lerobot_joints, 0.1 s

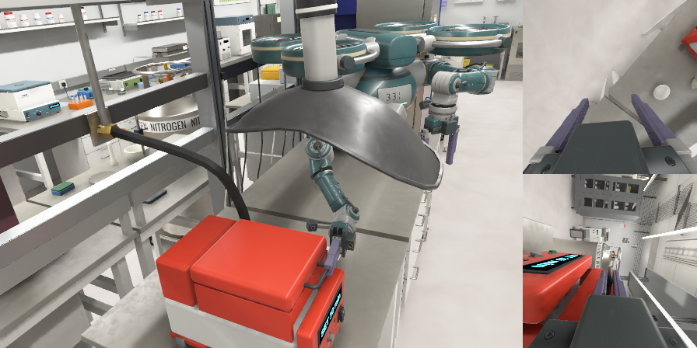R joints 42 28 -65 36 -55 -54 43, 533 -434 250, 78 -62 0, 0 0 100, 10. L joints 91 6 -82 79 90 -98 73, 349 -3 355, 0 0 -100, 0 -100 0, 80. Torso joints 842. Camera 1183 -754 826, -88 24 -42, 30 95 -8
{"right_j1.pos": 41.6, "right_j2.pos": 27.5, "right_j3.pos": -64.9, "right_j4.pos": 35.7, "right_j5.pos": -54.9, "right_j6.pos": -54.2, "right_j7.pos": 43.2, "right_grip.pos": 12, "left_j1.pos": 91.3, "left_j2.pos": 6.0, "left_j3.pos": -81.8, "left_j4.pos": 79.1, "left_j5.pos": 89.7, "left_j6.pos": -98.4, "left_j7.pos": 73.2, "left_grip.pos": 100, "t1.pos": 841.5}

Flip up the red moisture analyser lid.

{"right_j1.pos": 40.4, "right_j2.pos": 31.6, "right_j3.pos": -62.7, "right_j4.pos": 44.9, "right_j5.pos": -52.2, "right_j6.pos": -56.0, "right_j7.pos": 40.3, "right_grip.pos": 0, "left_j1.pos": 91.3, "left_j2.pos": 6.0, "left_j3.pos": -81.8, "left_j4.pos": 79.1, "left_j5.pos": 89.7, "left_j6.pos": -98.4, "left_j7.pos": 73.2, "left_grip.pos": 100, "t1.pos": 841.5}
